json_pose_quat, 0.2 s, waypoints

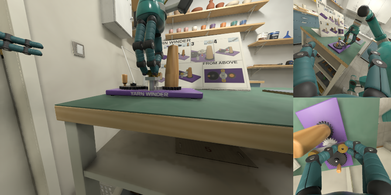R 433 0 71, 0 -1 -100, -91 40 -1, 19, tips 0 -19 145, 12 15 146, -12 19 147. L 407 314 156, 33 -94 -7, -88 -33 33, 126, tips 0 75 145, 12 -74 147, -12 -74 147. Base. Camera 182 3 43, 98 4 -18, 4 -100 0
{"right": {"position": [0.433, 0.000, 0.071], "rotation": [0.004, 0.546, -0.838, 0.006], "gripper": 0.019, "thumb": [0.000, -0.019, 0.145], "index": [0.012, 0.015, 0.146], "middle": [-0.012, 0.019, 0.147]}, "left": {"position": [0.407, 0.314, 0.156], "rotation": [0.483, 0.659, -0.317, 0.482], "gripper": 0.126, "thumb": [0.000, 0.075, 0.145], "index": [0.012, -0.074, 0.147], "middle": [-0.012, -0.074, 0.147]}, "base": [0.000, 0.000, 0.000]}

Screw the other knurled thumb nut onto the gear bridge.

{"right": {"position": [0.433, 0.001, 0.071], "rotation": [0.003, 0.588, -0.808, 0.006], "gripper": 0.023, "thumb": [0.000, -0.020, 0.145], "index": [0.012, 0.018, 0.146], "middle": [-0.012, 0.020, 0.146]}, "left": {"position": [0.407, 0.315, 0.156]}}
